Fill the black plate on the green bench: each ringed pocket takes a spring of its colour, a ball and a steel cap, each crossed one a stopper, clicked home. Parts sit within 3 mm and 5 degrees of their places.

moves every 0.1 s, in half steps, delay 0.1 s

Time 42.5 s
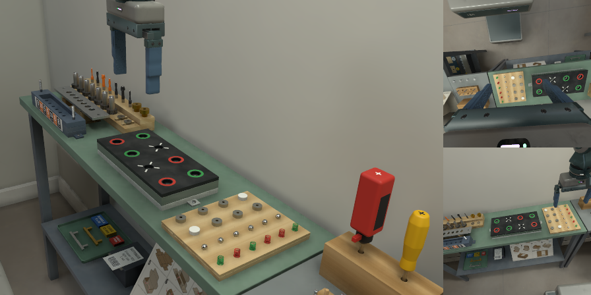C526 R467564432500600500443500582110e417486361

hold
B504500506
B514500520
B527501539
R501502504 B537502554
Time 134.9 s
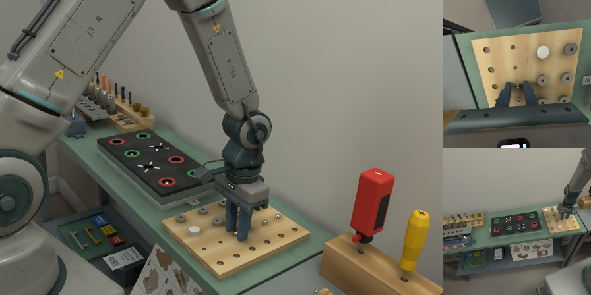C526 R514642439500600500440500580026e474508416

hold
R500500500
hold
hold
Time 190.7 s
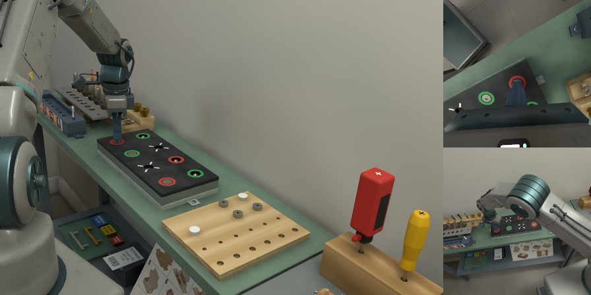C526 R436635529500600500476500597000e422529454

R500504500
R500510500
R500514500
R500516500
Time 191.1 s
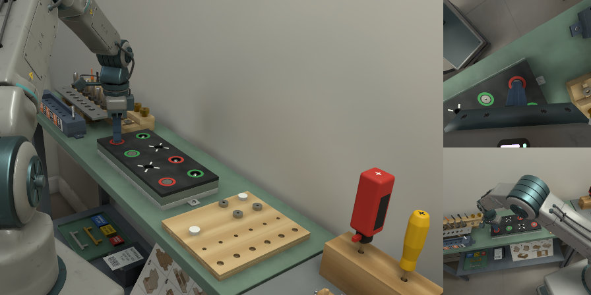C526 R436636529500600500476500597000e422530455

R500522500
R500526500
hold
R500526500
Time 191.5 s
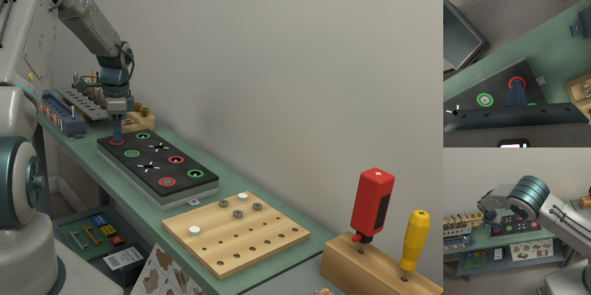C526 R436636529500600501476500597000e422530455

hold
hold
R500516500
R502506499
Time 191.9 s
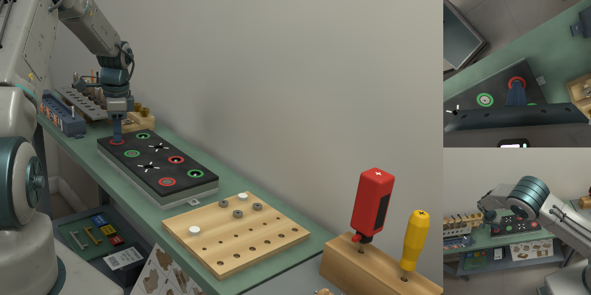C526 R436636529500600500476500597000e422530455

R504490495
R512474488500498500500
R532466471500494500500
R554476454500492500536
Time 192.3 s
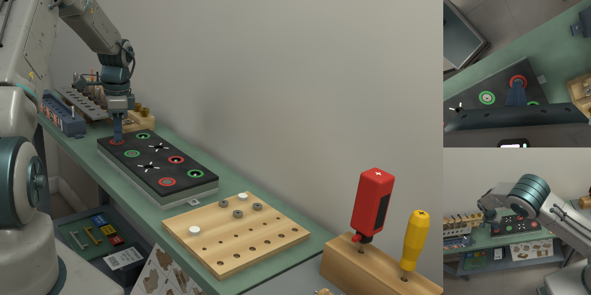C526 R438633527500600500475500597000e424526452

R570490442500490500500
R577496435500488500500
R580498431500488500500
R580500431500488500500
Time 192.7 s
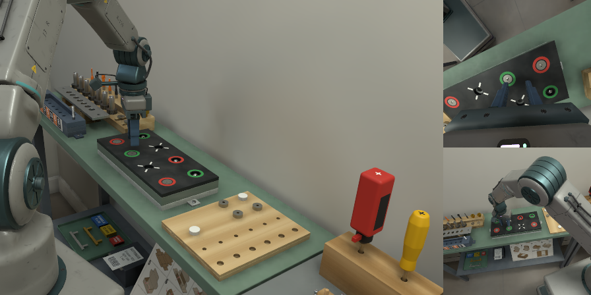C526 R454630514500600500467500594036e433517445

R580500431500488500500e539474472
R578500432498486501500
R578500432498488501500
R580500431500488500500
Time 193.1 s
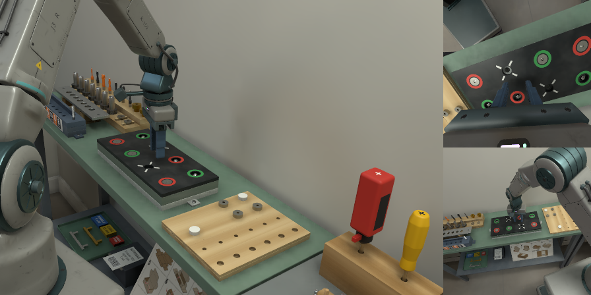C526 R471630499500600500458500591036e442512439

R580502431500488500500
R578500432500488500500
R578500432499488498500
R578500432499488498500
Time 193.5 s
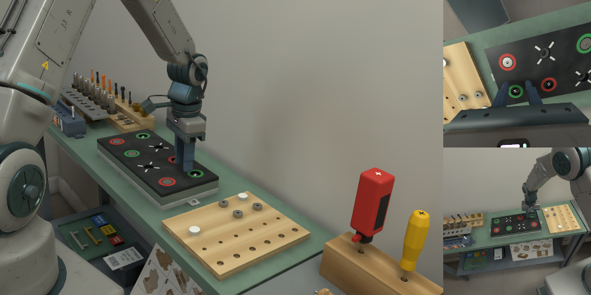C526 R488630484500600500450500586036e452508432

R576502436500488500500
R572506441500490500500
R555512453500492500500
R539518467500494500500
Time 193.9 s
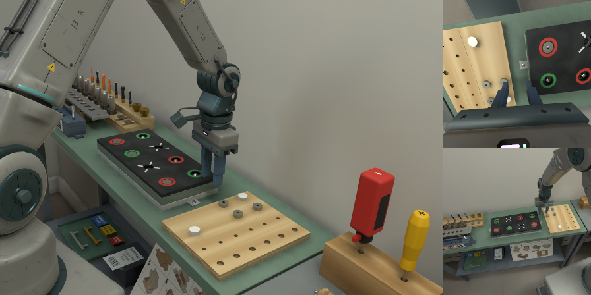C526 R504631470500600500443500582036e462508427

R522522482
R509522492499498498500
R501514497
R500508500500500500500
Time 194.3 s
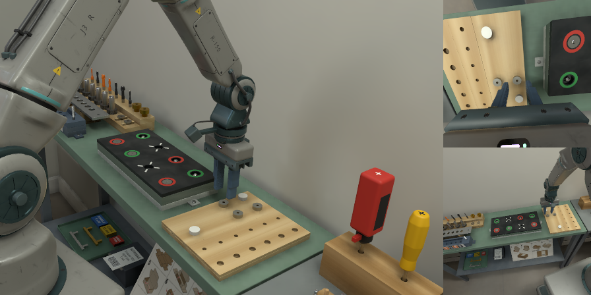C526 R508635466500600500441500580036e465510427

hold
hold
hold
R500508500
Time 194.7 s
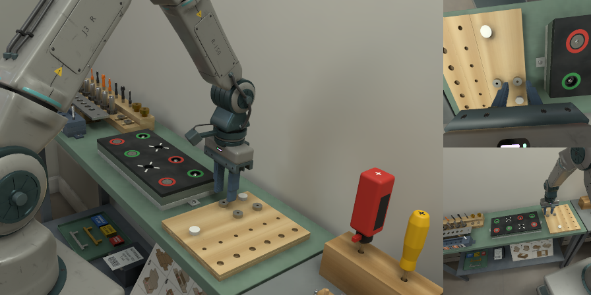C526 R508636466500600500441500580036e465510428

R500516500
R500522500
R500520500
R500514500
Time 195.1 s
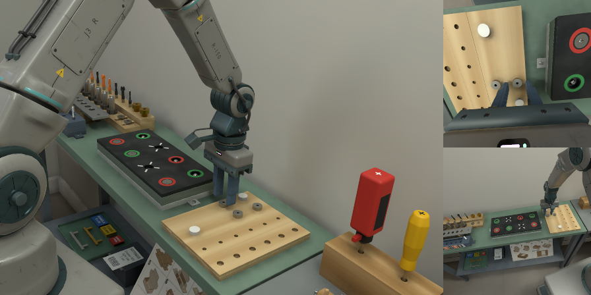C526 R508640466500600500441500580036e467512429

R500508500
R500504500
hold
R500500500500500500476
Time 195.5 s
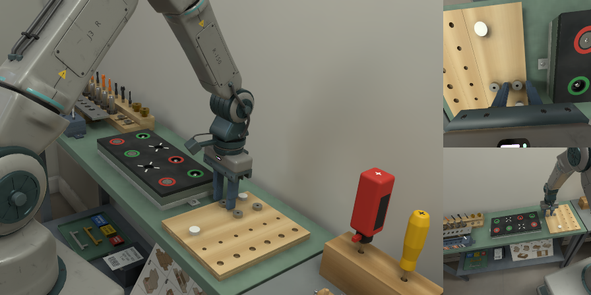C526 R508642466500600500441500580036e467513430

hold
hold
hold
hold
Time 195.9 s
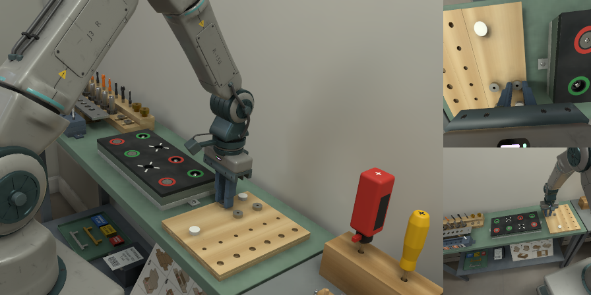C526 R508642466500600500441500580021e467513430

hold
R500490500
R498476501
R488462514
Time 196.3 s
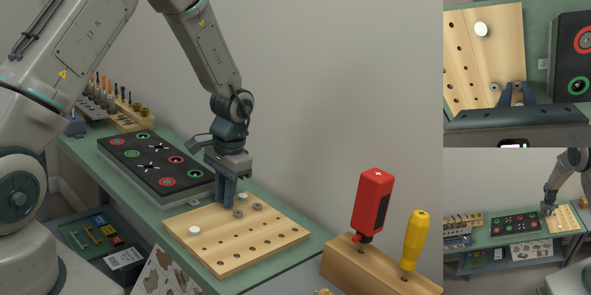C526 R508640467500600500441500580021e466512429

R476454531
R461456552
R450464565
R448480569
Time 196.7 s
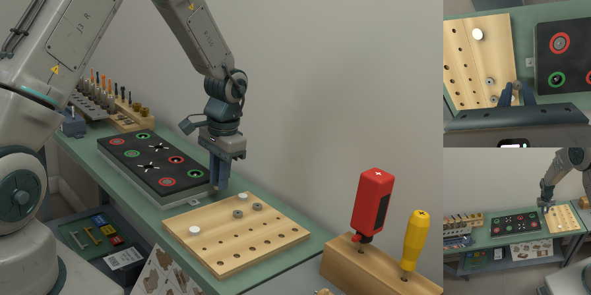C526 R502631475500600500441500580021e458509430

R453496566
R464506552
R473508537
R484510519
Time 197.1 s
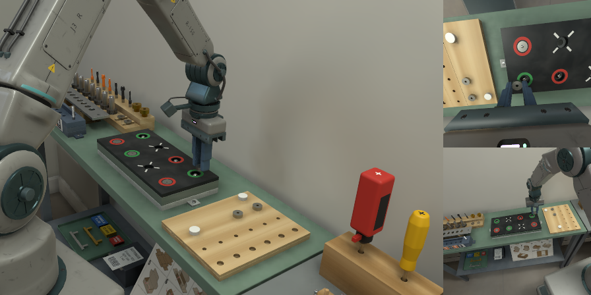C526 R492630488500600500441500580021e454511435

R495508508
R498506501
R500504500
hold
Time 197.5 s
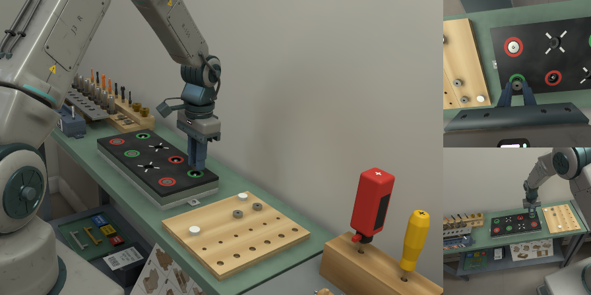C526 R491632489500600500441500581021e454512436

hold
hold
hold
hold
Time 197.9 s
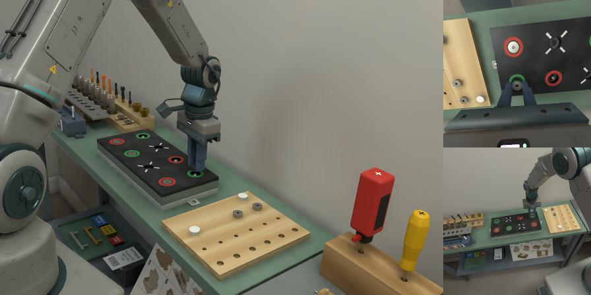C526 R491632489500600500441500581021e454512436

R500506500500504500500
R500510500500510500500
R500512500500516500500
R500510500500522500500
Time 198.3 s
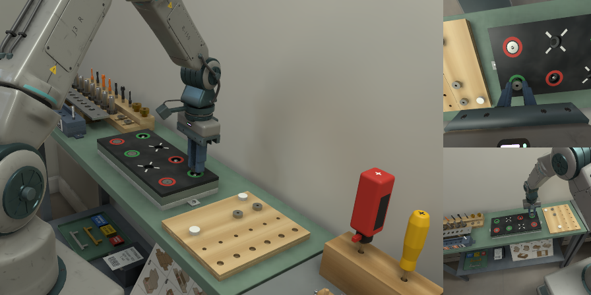C526 R491634489500600500445500583021e454513437

R500508500500528500500
R500506500500532500500
R500504500500534500500
R500504500500532500500
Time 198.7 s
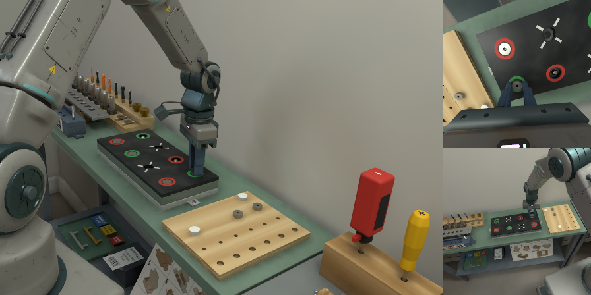C526 R491635489500600500464500593021e452514439

R500502500500520500500
hold
R500500500
hold
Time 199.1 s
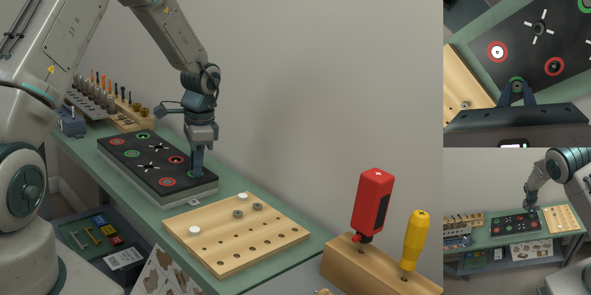C526 R491636489500600500476500597021e451515440

R500500500500500500510
R500500500500500500508
hold
hold
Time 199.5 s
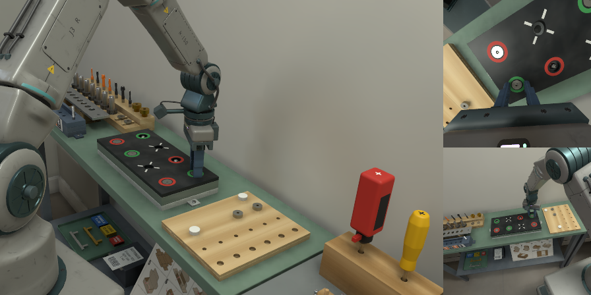C526 R491636489500600500476500597029e451515440

hold
hold
R499496498
R499492498500500500471
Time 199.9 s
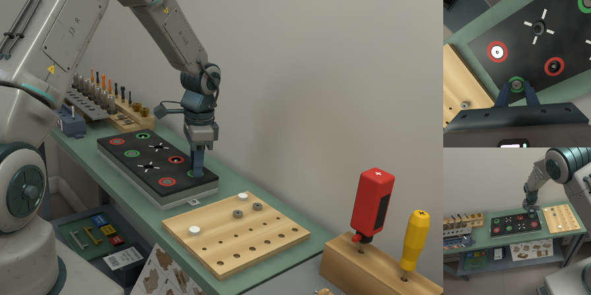C526 R491636489500600500476500597029e451515440

R500492500
hold
hold
hold
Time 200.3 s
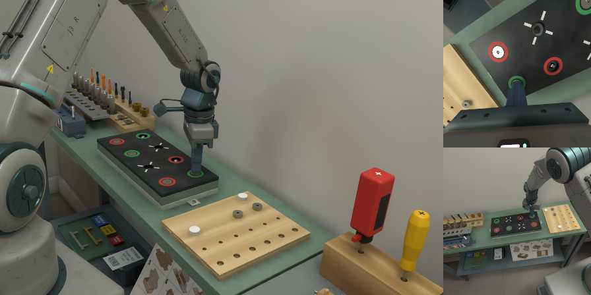C526 R491635489500600500476500597000e451514439

R501504497
R502510499
R500516500
R500518500
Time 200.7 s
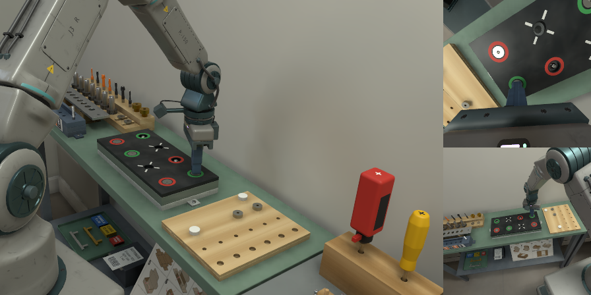C526 R491636489500600500476500597000e451515440

R500522500
R500526500
R500528500
hold
